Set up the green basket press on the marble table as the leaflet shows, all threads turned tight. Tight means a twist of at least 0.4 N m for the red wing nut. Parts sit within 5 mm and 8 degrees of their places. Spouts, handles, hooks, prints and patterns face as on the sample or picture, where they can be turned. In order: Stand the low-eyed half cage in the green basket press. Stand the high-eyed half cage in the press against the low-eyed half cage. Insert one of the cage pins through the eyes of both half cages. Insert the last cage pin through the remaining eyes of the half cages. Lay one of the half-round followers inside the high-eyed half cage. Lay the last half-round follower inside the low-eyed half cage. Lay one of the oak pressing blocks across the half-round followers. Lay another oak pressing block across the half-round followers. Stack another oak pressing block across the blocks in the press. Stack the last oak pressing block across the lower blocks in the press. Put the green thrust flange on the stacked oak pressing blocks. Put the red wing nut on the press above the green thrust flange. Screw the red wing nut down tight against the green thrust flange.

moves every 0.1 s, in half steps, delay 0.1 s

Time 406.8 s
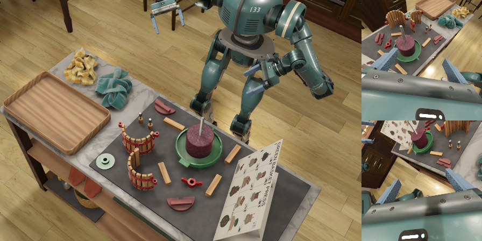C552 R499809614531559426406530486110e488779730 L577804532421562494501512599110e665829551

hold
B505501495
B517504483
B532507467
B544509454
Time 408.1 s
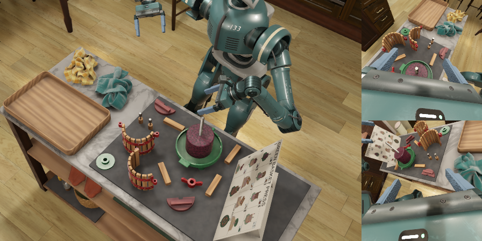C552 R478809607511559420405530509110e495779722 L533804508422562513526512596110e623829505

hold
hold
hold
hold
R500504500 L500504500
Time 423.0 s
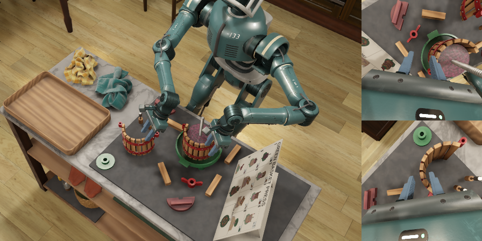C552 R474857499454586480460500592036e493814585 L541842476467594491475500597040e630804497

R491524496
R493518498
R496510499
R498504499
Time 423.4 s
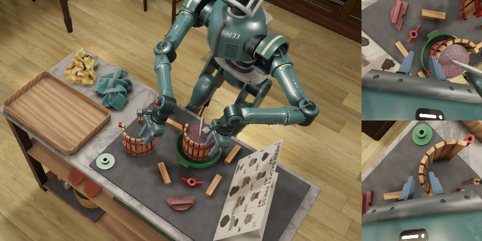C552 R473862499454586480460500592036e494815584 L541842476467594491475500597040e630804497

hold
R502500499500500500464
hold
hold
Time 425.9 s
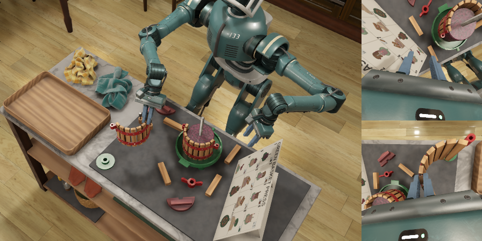C552 R478828499486587452404500527010e475804597 L577826478467594491475500597040e659801511

R515476525500464500500
R516480531500464500500
R517486535500464500500
R516488539501462502500
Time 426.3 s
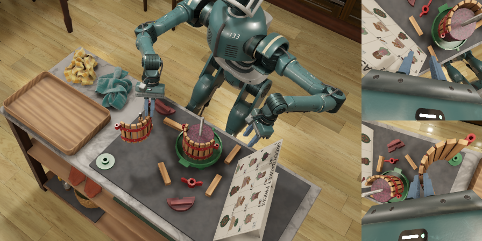C552 R481824505500587450400500499010e470805602 L577826478467594492475500597040e659801511

R517490543501462502500
R517490543498464501500e481516523
R517492543498464501500
R517492543500464500500
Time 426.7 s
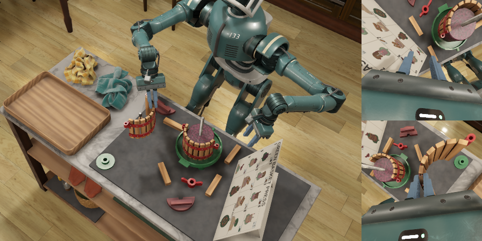C552 R484822513513587452403500474010e466807607 L577826478467594492475500597040e659801511

R519490542500464500500
R517490543500464500500
R518490545500462500500
R518490545498462501500
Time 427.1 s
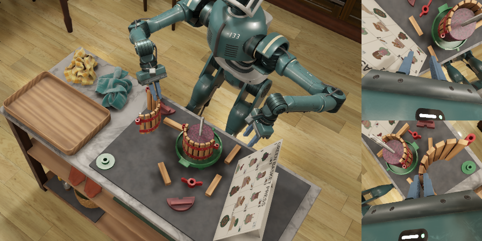C552 R488820523526587457414500448010e463809611 L577826478467594491475500597040e659801512

R518490545498464501500
R516490545501464502500
R517490543501464502500
R521490542498464501500
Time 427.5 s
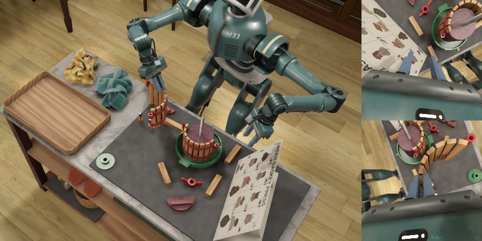C552 R492819533537587467433500426010e461810615 L577826478467594491475500597040e659801512

R529490538498464499500
R537488532500464500500e499488502
R555484521500462500500e505478488
R571480512500462500500e512472476
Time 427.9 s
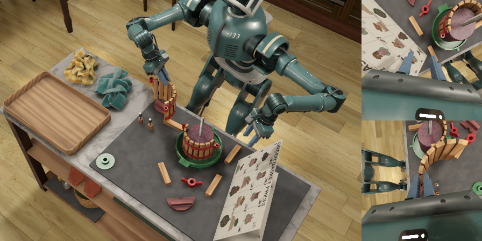C552 R499817541545587478456500410010e461809615 L577826478467594491475500597040e659801512

R587480500500466500500e520466464
R599480491500468500500
R604482485500470500500
R605486481498472499500
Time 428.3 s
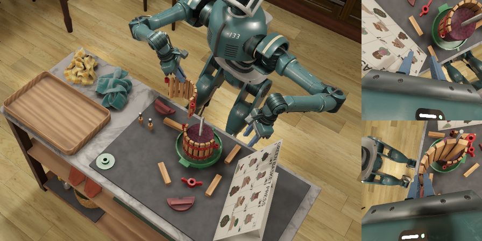C552 R520812541549587494485501401010e469801603 L577826478467594491475500597040e659801512

R603502481498472499500
R595526484500476500500
R570558490500484500500
R542584495499490498500
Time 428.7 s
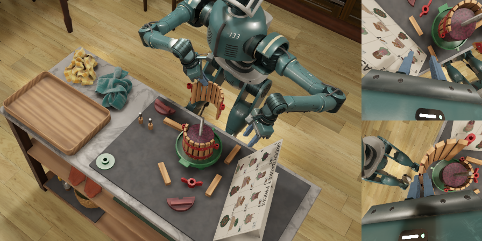C552 R540814538549587502503501400010e478801594 L578826478467594491475500597040e659801511

R512598491
R493598479
R479580466
R473556460
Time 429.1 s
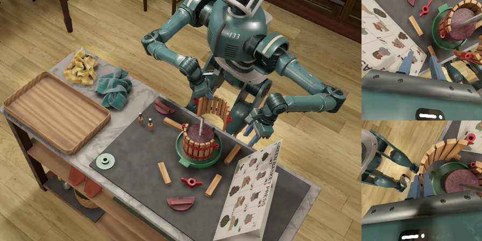C552 R544837535550587505508501400010e480814593 L577826478467594491475500597040e659801512

R481528474
hold
R500498500
hold
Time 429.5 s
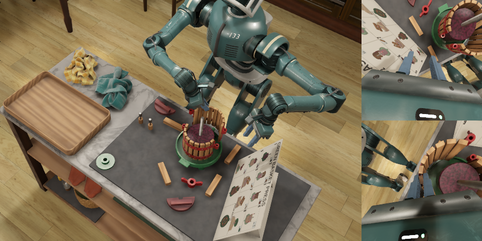C552 R541842530549587505508501400010e481815592 L577826478467594491475500597040e659801512

R498498499498500499500
R491504490
R487508483
R492506486
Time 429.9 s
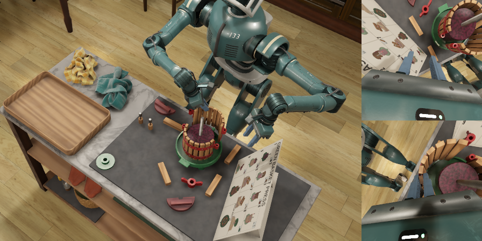C552 R539843528550587504508500400010e482815592 L577826478467594491475500597040e659801512

hold
R500498500
hold
R498500499
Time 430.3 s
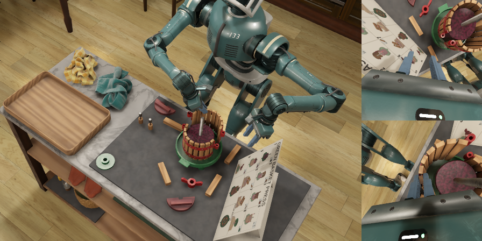C552 R539844527550587504508500400010e482815592 L577826478467594491475500597040e659801512

R491504490
R487508483
R484512479
R484516479500502500500
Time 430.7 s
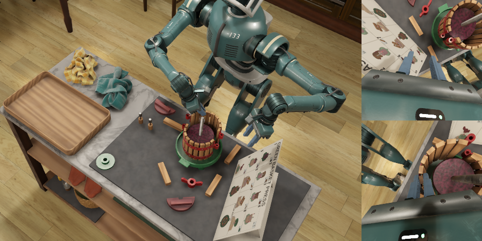C552 R536846524550587504508500400010e484815591 L577826478467594491475500597040e659801512

R490520486
R494520491
R494514491
R494510491
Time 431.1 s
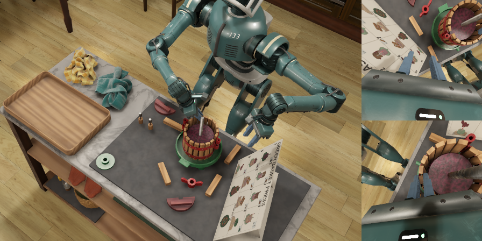C552 R534851521549587504507501400010e485816590 L577826478467594491475500597040e659801512

R497508495
R497506497
hold
hold
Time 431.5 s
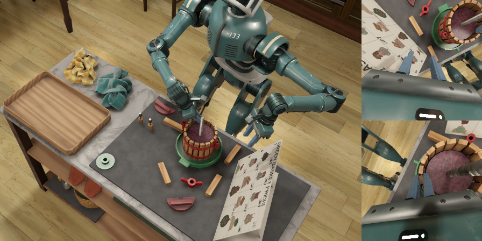C552 R534852520549587504507500400010e486817590 L577826478467594491475500597040e659801512

hold
hold
R500500500500500500512
hold
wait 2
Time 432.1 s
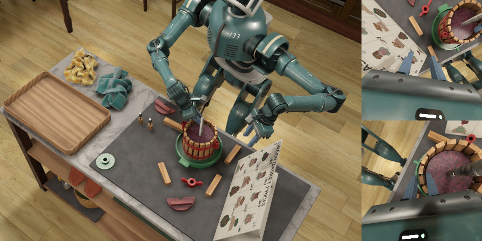C552 R534852520549587504507500400022e486816589 L577826478467594491475500597040e659801512

R500498500 L498500501
R498482501 L482500501
R494464502500502500518 L459502500
R472460511500510500500 L430508502
R449468526501520502500 L410512503
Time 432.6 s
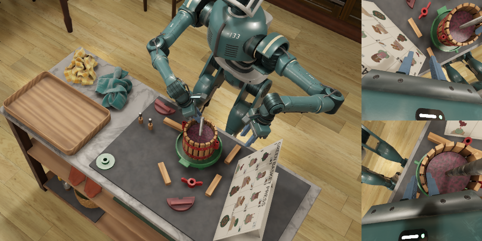C552 R533847521549587503506500400033e483814591 L571826478467594491475500597040e652801507

R425480538501528504500 L398512504
R413490546501534504500 L393512503e413494461
R407496549501536504500 L393512501
R405496549502536506500 L393510503
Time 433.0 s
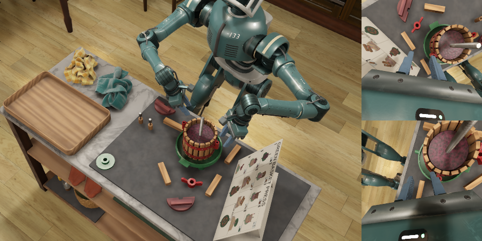C552 R516843529546588492483500402040e468814606 L549829478468594492475500597040e633800498

R407496547502536506500 L394514507
R407496547503534503500 L396514513499500502500
R405496549503534503500 L399512526
R406498551503536505500 L405512539
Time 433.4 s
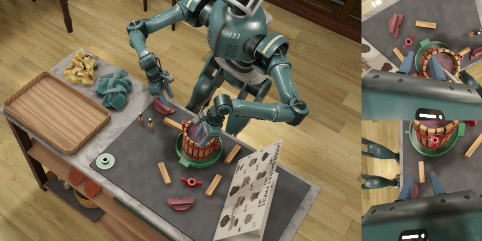C552 R495842540539590481456500410040e458814623 L525832480467594492475500597040e612801494

R406498551503536505500 L413514556
R405496549503536503500 L423514570
R405496549503536503500 L437512583
R407496549505536503500 L447512590e443498511
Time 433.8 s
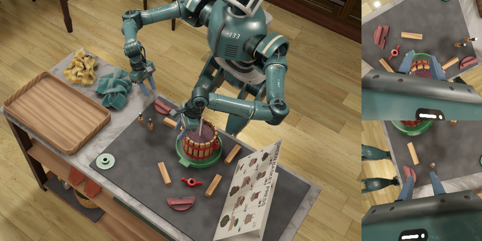C552 R473841551530592473433500426040e453813640 L507835493467594491475500597040e595801495

R407498549505536503500 L452514595e446494514
R409502548505534505500 L452516595
R418506544505530503500 L452518593
R433506536503526503500 L453522591501502502500
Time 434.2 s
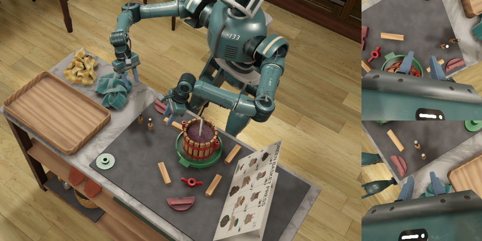C552 R453842562520593470416501446040e451813651 L496838514467594491475500597040e582800499

R453514527502520501500 L456542586
R471516516502514501500 L459558573
R487510505 L466566552
L476564533
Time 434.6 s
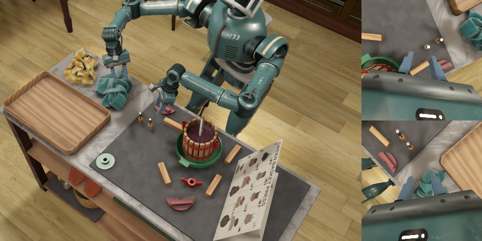C552 R444844567515594469409501458040e452813655 L486849532467594491475500597040e570805505

L486552516
L491538506
R500500500 L497520503
hold
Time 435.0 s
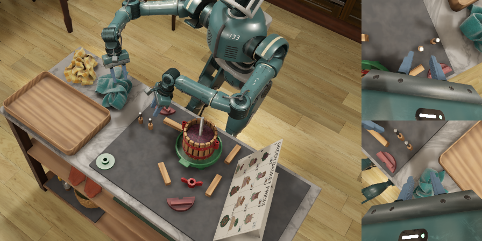C552 R444844567515594469409500458040e452813655 L483859535467594491475500597040e568809506

L500498500
hold
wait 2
L495518497
L488538495
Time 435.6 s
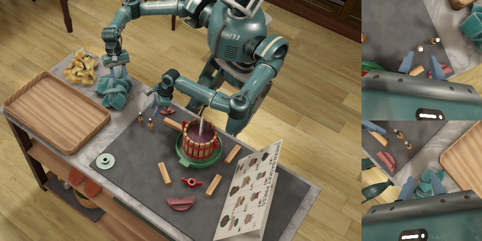C552 R444844567515594469409500458040e452813655 L483859535467594491475500597040e567811507

L488546495
L489544497
L491536496
L492530500
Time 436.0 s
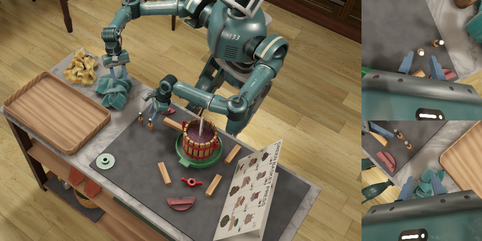C552 R444844567515594469409500458040e452813655 L480869534467594492475500597040e566815508

L496518499
hold
hold
L500500500500500500460
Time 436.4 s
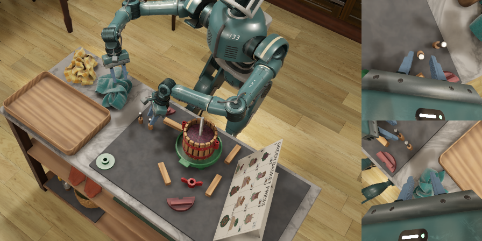C552 R444844567515594469409500458040e452813655 L479872534467594491475500597040e566817509

hold
hold
hold
hold
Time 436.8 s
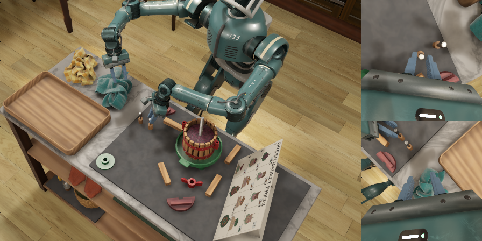C552 R444844567515594469409500458040e452813655 L479872534467594491475500597019e566817509

hold
hold
hold
L500480500
L500460500
